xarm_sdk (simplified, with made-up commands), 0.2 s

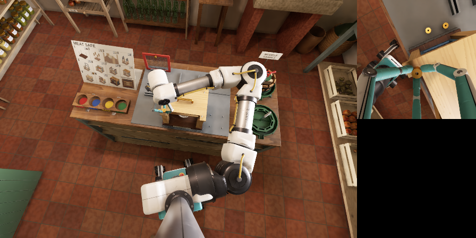R 444 -14 215, -1 0 -100, 27 -96 0, 17, tips 0 -14 199, 13 8 199, -12 8 199. Base. Camera 53 -17 1073, 35 -7 -93, -21 -98 0
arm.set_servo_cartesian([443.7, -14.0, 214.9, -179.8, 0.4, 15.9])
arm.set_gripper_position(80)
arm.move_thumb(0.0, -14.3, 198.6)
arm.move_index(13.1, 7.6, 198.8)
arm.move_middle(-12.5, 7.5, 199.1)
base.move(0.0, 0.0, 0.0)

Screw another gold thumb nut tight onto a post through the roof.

arm.set_servo_cartesian([444.6, -16.0, 214.9, -179.7, 0.4, 19.9])
arm.set_gripper_position(76)
arm.move_thumb(0.0, -15.3, 198.6)
arm.move_index(14.1, 7.6, 198.8)
arm.move_middle(-13.5, 7.5, 199.1)
base.move(0.0, -0.2, 0.0)
